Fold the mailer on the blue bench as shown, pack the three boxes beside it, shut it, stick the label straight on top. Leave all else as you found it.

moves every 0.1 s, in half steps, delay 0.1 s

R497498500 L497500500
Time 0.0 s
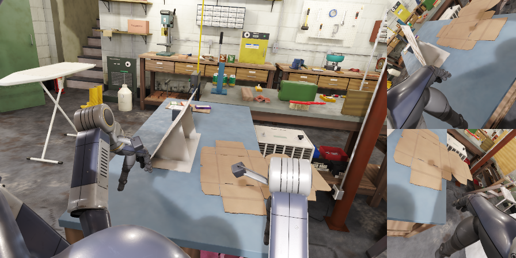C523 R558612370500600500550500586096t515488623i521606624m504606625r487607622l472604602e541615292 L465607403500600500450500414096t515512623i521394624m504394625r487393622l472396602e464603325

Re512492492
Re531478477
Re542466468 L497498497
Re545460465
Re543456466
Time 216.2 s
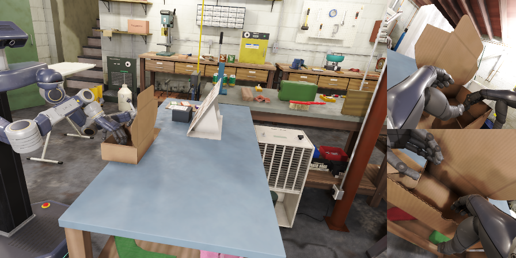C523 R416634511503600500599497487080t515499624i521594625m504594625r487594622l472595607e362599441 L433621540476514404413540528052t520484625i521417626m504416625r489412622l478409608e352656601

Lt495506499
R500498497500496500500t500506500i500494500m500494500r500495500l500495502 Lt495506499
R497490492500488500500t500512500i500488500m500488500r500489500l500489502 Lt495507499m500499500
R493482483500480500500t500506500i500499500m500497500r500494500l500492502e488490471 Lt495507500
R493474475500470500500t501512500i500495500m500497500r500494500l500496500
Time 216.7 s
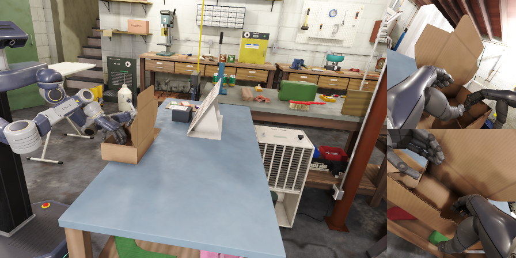C523 R416633511503600500600497491069t515504624i521588625m504589625r487589622l472590609e362599440 L433621540476514404413540528054t520484624i521415626m504415625r489412622l478409608e352656601

R491470471500464500500t500503500i500496500m500496500r500497500l500499500 Li500499500
R493470469500464500500t500503500i500496500m500495500
R494468471500464500500t500501500m500499500
R494470471500464500500t501515498i500493499m500497499
R497474470500462500500t500501500i500499500m500499500
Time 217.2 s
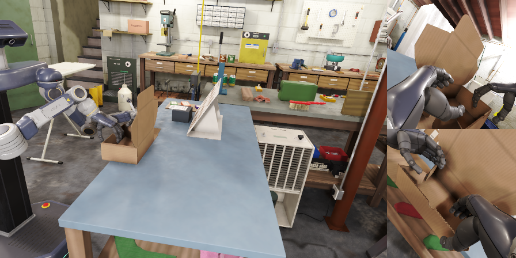C523 R414625503503600501597497523056t515512624i521584626m504583625r487583622l473585609e356598427 L433621540476514404412539528056t520486625i521414626m504414625r489412622l478409608e352655601

R500478470499462501500t500497500i500499500
R503482470499464501500e485504478
R504486471500464500500e486506482
R510488471500464500500e492506491
R514492472500462500500
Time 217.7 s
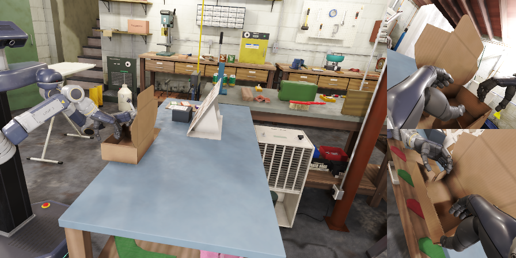C523 R414619495502600502583497556054t515513624i521581625m504582625r487583622l473585609e350600420 L433621540476514404413539528056t520486625i521414626m504414625r489412622l478409608e352655601

R516496474500462500500
R518496473500464500500
R517498475499464499500
R517500475497462500500
R518500476499462501500
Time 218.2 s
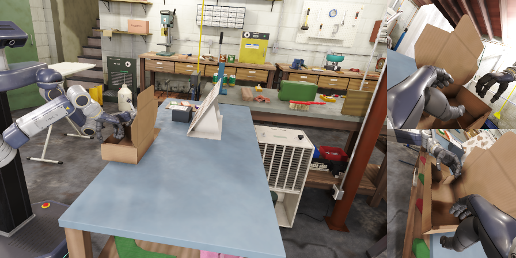C523 R418618487502600502558497581054t515512624i521581625m504582625r487583622l473585609e351602421 L433621540476514404413540528056t521486625i521414626m504414625r489412622l478409608e352656601

R518498476500462500500
R518498476499464499500
R518500476499464499500
R516506479500468500500
R509514487500480500500
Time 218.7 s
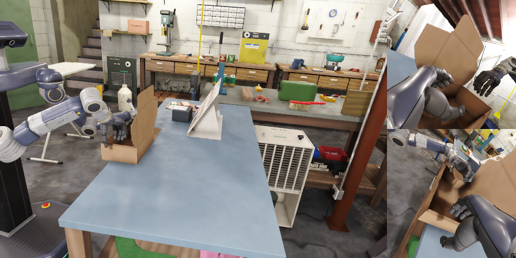C523 R423618480500600502526498597054t515512624i521581625m504582625r487583622l473585609e356600428 L433621540476514404413540528056t521486625i521414626m504414625r489412622l478409608e352656601

R504522493500490500500e502502504
R501526499e500508500
R500524500e500508497
R499524499497500500500e497512497
R500524497m500502502
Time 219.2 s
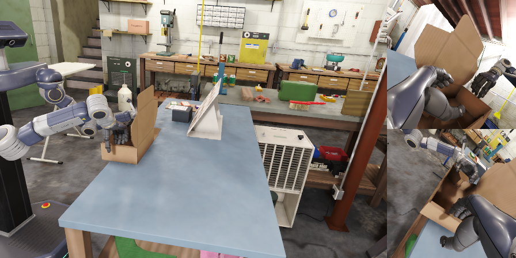C523 R425622479501600503516497599054t515512624i521581625m504580624r487583622l473585609e357600430 L433621540476514404413540528056t521486625i521414626m504414625r489412622l478409608e352656601

hold
R501522496m500503503
Ri501501500m500503504
Rm500504504
hold
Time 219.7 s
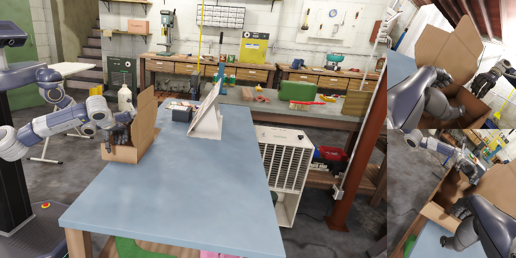C523 R425622479502600504515495599054t515512624i521582625m504580623r487583622l473585609e357601430 L433621540476514404412539528056t521486625i521414626m504414625r489412622l478409608e352655601

R500526494m500505504
R500528494m500505505
R500530494
R500534492m500506505
R500536492i499500500
hold
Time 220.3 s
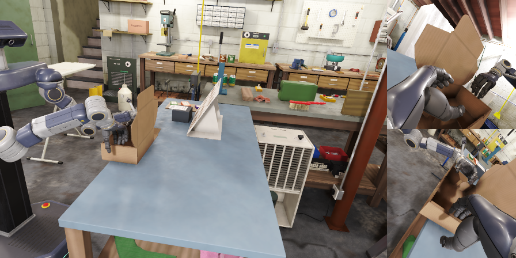C523 R425622479502600505515494599054t515512624i522582625m504581624r487583622l473585609e356601429 L433621540476514404412539528056t521486625i521414626m504414625r489412622l478409608e352655601

hold
Rm499505505
hold
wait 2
R501526496t500498500i500501500m500507504r500501500l500501500
R501514499t500490500i500509500m500517503r500509500l500509498
